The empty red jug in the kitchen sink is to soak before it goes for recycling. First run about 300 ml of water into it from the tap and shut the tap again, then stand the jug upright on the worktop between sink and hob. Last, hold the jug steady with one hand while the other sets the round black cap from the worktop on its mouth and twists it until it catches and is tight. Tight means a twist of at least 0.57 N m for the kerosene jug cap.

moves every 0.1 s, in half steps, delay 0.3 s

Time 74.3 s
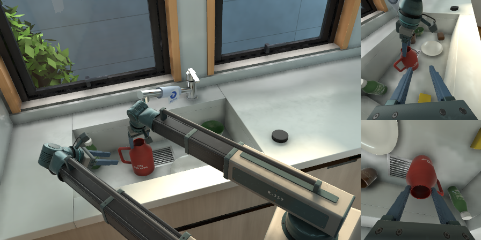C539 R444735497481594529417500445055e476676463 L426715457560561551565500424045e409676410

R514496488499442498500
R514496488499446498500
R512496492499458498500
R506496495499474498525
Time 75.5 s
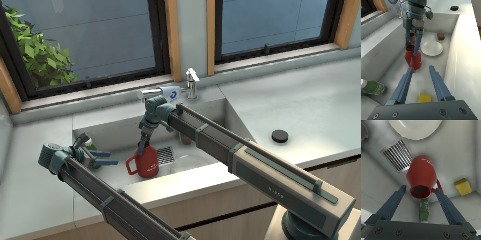C539 R449735493467594511469500405080e488676469 L426715458560561551565500424045e409676410

R526496489
R554496482498502501500
R569494485484518508500
R568490497470534515500
R559482506457546522500
R551474512449554523500
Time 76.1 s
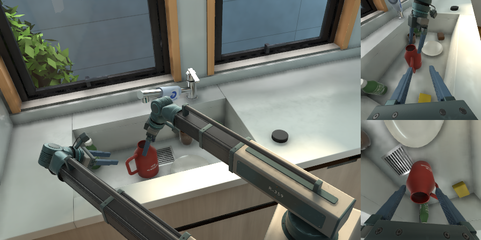C539 R458735491465594508464495407080e497676468 L426715457560561551565500424045e409676410

R545466518447554524500
R542456521446554527500
R544448525445554528500
R541442528445550528500
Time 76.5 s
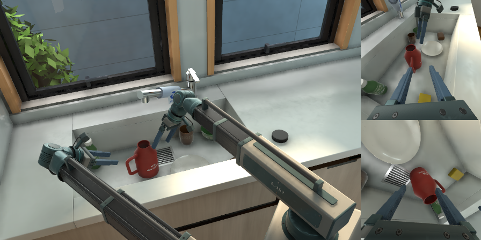C539 R469730494450586492438457435080e515676478 L426715458560561551565500424045e409676410

R541436533445548528500
R542430535445546528500
R547426539446546530500
R548424541446544530500 L502496499
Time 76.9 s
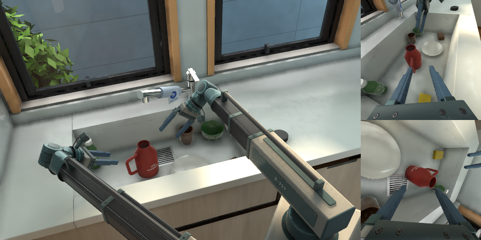C539 R478719501429568482434427486080e534676488 L426715458560561551565500424045e409676410

R551422544444542531500 L505496506
R553420547444540531500 L509496518
R558420549444538531500 L514496531
R561420550445538532460 L517496538
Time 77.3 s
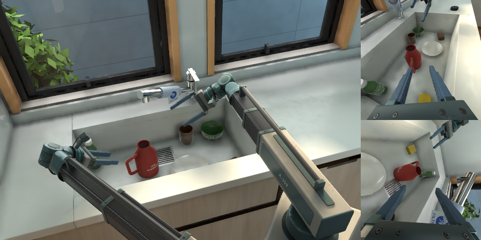C539 R489703510411543486455420538080e552676495 L427715458560561551565500424045e409676410

R564422551445536532460 L519496542
R567424553443534533460 L519496542
R571426556442534536500 L519496542
R573430555445532537500 L519496542
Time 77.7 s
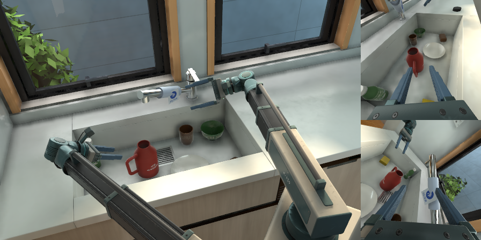C539 R502688521402518499488438578080e567676497 L430715466560561551565500424045e412676418

R574436552446530536460 L518496540
R570446550452528533472 L516496537
R554460536464522527500 L514496527
R536474522478514518500 L508496516
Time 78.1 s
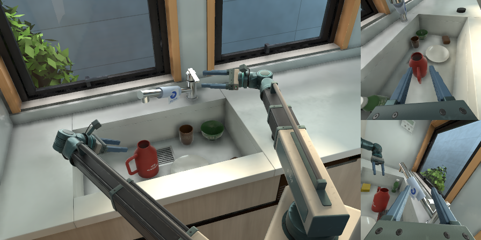C539 R518674534402496520520478595041e580676496 L434715476560562551565500424045e415676427

R516484510489508510500
hold
hold
R501496497502500499500
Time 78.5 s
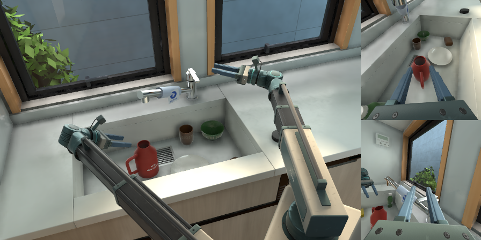C539 R526669540406487533533500594028e585676495 L436715481560562551565500424045e416676431

hold
hold
hold
L500496496
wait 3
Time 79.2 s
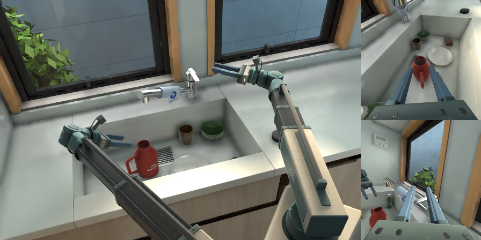C539 R526668540406487533533500594028e585676494 L436715481560562551565500424045e416676431

R501498497
R501506497e500510500 L501506497e500510500
R501520497e500526500 L501520497e500526500
R501536497e500538500 L501536497e501538502
R501548497e500544500 L501548497e502544504
R500552496e500546500 L501554497e504546504
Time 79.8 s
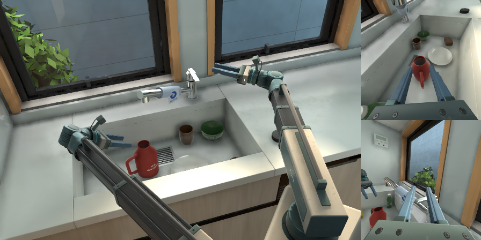C539 R526669540406488533533500594028e585677494 L436715480560562551565500424045e416677430

R500548496e500544500 L501550497e502544504
R501548497e500544500 L501548497e502544504
R501546497e501544502 L501546497e501544502
R501546497e500544500 L502546499e501544502
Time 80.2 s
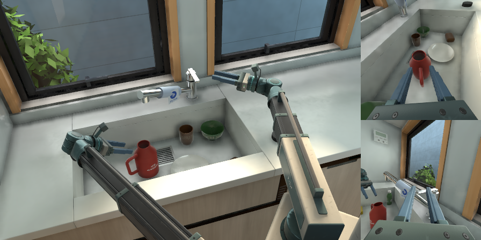C539 R526680540406489533533500594028e585688494 L436727480559563550565500424045e417688431

R501544497e500544500 L501544497e499544503
R501540497e500544500 L499542498e498544501
R501530497e498542501 L499532498e495542498
R501514497e500524500 L501516497e497524499
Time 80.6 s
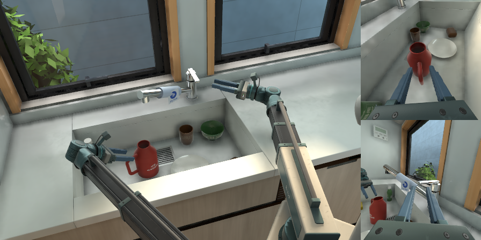C539 R526691540406489533533500594028e585698494 L436737480559563550565500424045e417698431

hold
hold
hold
hold
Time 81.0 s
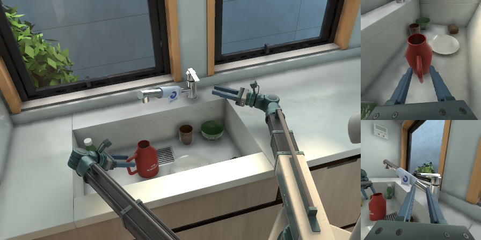C539 R526697540406487533533500594028e585704494 L436743480560562551565500424045e416704430

L504496504500498500500
L509496509
L510496511500498500500
L508496507500496500500
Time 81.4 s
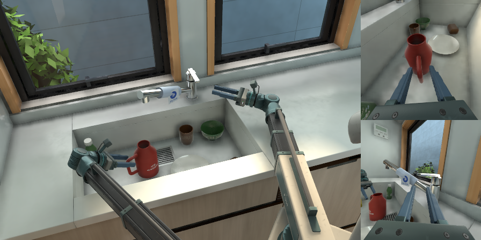C539 R526696540406487533533500594028e585704494 L436743481560562551565500424045e417704431

L504496503
L502496499
hold
L501496497500500500460
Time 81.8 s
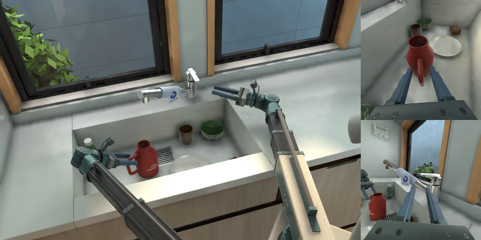C539 R526696540406487533533500594028e585704494 L438743483559562552567500426045e419704432

L501496497500500500460
L501496497502500499460
hold
hold
L499496498500500500462
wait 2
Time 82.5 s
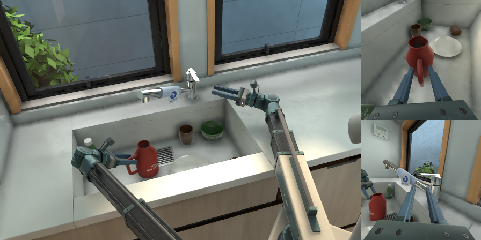C539 R526696540406487533533500594028e585704494 L438743483559561553567500426024e419704432

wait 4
R501492497 L501492497
R501478497e500482500 L501478497e500482500
R501462497e500466500 L502462499e500466500
R501454497e500458500 L502452499e498458501
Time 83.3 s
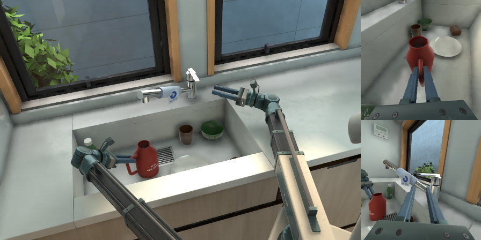C539 R526696540406487533533500594028e585704494 L438743483559561552567499426013e418704432

R501458497e500464500 L501456497e498464501
R501474497e500478500 L501472497e497478499
hold
L499496498502500499500
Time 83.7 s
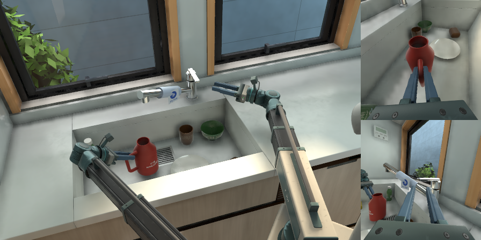C539 R526689540406488533533500594028e585696494 L438736483559562552567500426013e419696432

hold
hold
R501494497503500501500
R496492500520500495500 L503494501
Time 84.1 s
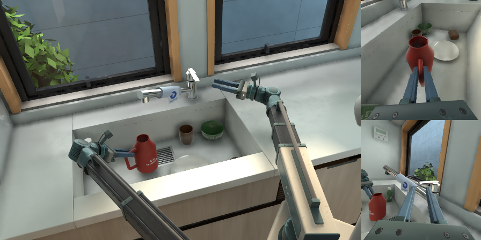C539 R526688540406488533533500594028e585695494 L438734483559562552567500426013e419695432

R491490505539502489500 L505494506
R486488507562502485500 L507496514
R481488507580502480500 L508496521
R479490508588502478500 L510494524
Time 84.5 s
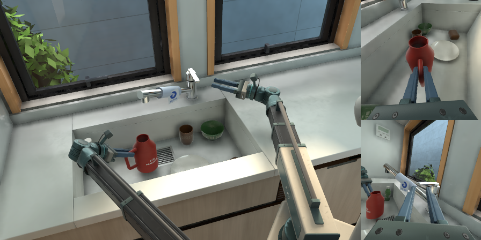C539 R525687541406486532533485593028e584695496 L438734484559561553567500426013e419695432

R478492509589504477500 L512494523
R477496507589504477500 L512494523
R477498507589502477500 L510494524
R478502509590502479500 L510494524
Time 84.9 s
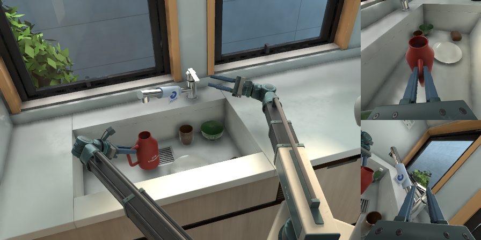C539 R521686543404484524528429564028e582695503 L440734489559561553567500426013e420695437

R476504510584504480500 L510496524
R470502506552502487500 L508494521
R460498505 L509494518
R458496506 L505494511
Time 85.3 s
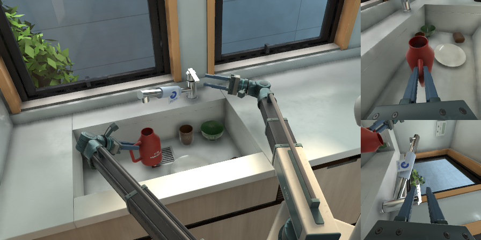C539 R516687546402486517515401506028e578695510 L442734495559562552567500426013e422695443

R460496505500500500500 L503494505
R472496503 L501494502
R482494500 L502494499
R492494497
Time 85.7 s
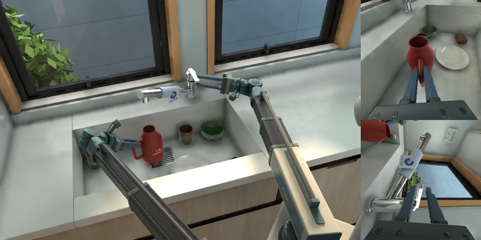C539 R507687548402487516513401498028e571695512 L443734498559561553567500426013e423695446

hold
R501496497
hold
hold
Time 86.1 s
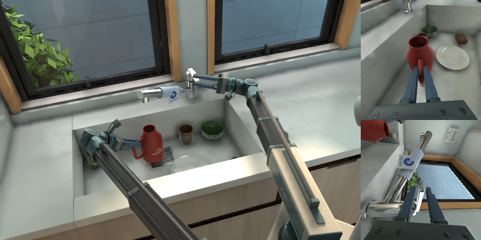C539 R504688548402487516513401498028e569695513 L443734498559561553567500426013e423695446

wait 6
R501480502493498508500
R500466504484498517500
R497460508477496521500
R496456509476494523500
R497460508479494520500
R498468505485496514500
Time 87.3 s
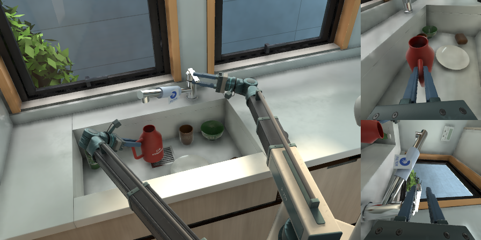C539 R504684549403481516520402507028e568695514 L443734498559561553567500426013e423695446

R501478502494498510500
R501486497
hold
hold
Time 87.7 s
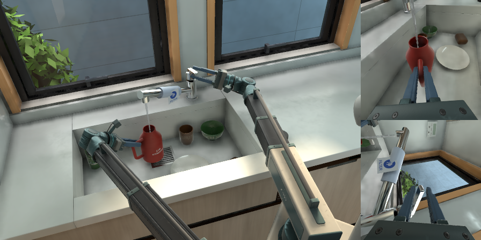C539 R503678551405472516531407521028e566695516 L443734498559561553567500426013e423695446

hold
hold
hold
hold
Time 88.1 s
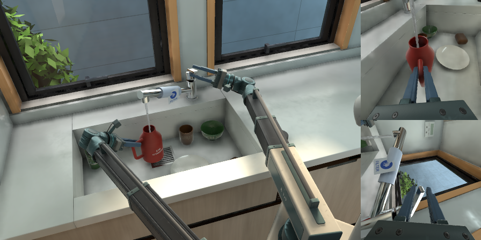C539 R503678551406471516532408521028e566695516 L443734498559562553567500426013e423695446

hold
hold
hold
hold
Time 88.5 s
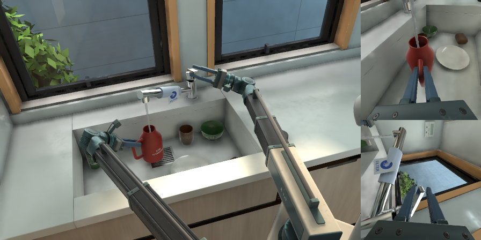C539 R503678551406471516532408521028e566695516 L443734498559562552567500426013e423695446

hold
hold
hold
hold
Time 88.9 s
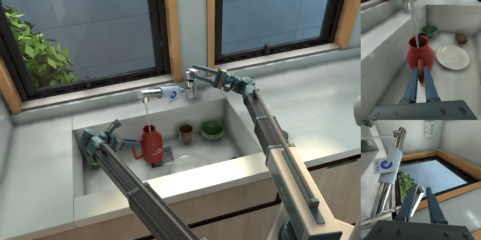C539 R503678551406471516532408521028e566695516 L443734498559562552567500426013e423695446

hold
hold
hold
hold
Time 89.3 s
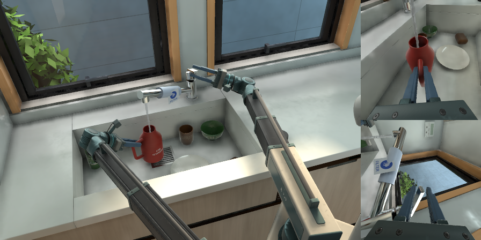C539 R503678551406471516532408521028e566695516 L443734498559562552567500426014e423695446

hold
hold
hold
hold
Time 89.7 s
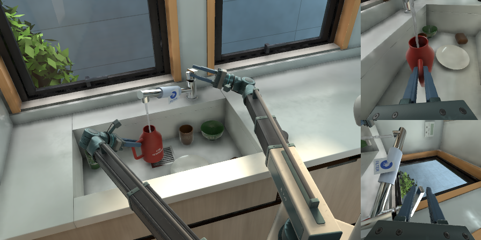C539 R503678551406471516532408521028e566695516 L443734498559562552567500426014e423695446

hold
hold
hold
hold
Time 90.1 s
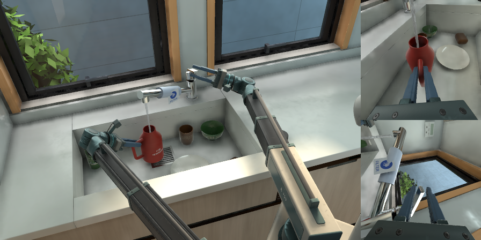C539 R503678551406471516532408521028e566695516 L443734498559562552567500426014e423695446

hold
hold
hold
hold
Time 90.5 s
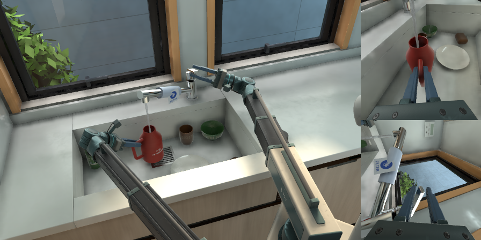C539 R503678551406471516532408521028e566695516 L443734498559562552567500426014e423695446

R503496496502500499500
R503508492507502492500
R503522487514504484500
R504530485517504480500
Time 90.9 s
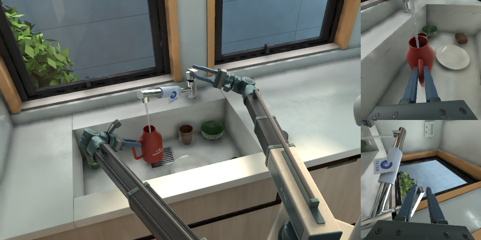C539 R503678551406471516532408521028e566695516 L443734498559562552567500426014e423695446

R503534487519504479500
R502534490519504479500
R500532491517504480500
R499522494512502485500
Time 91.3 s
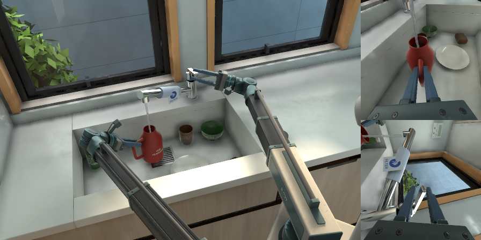C539 R504683549403480516522403511028e568695514 L443734498558562552567500426014e423695446

R500514496509500491500
hold
R499500498501500497500
hold
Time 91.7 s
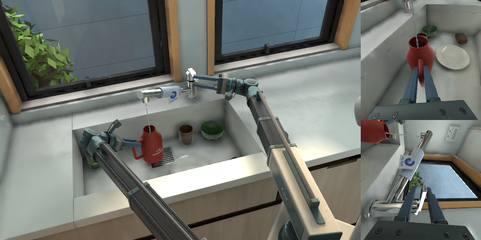C539 R504689548402490516510401500028e569695513 L443734498558562552567500426014e423695446

hold
R523490493502500504500 L500494496
R549482486499500507500 L501494493503502496500
R578488472489502505500 L503492487504504498500
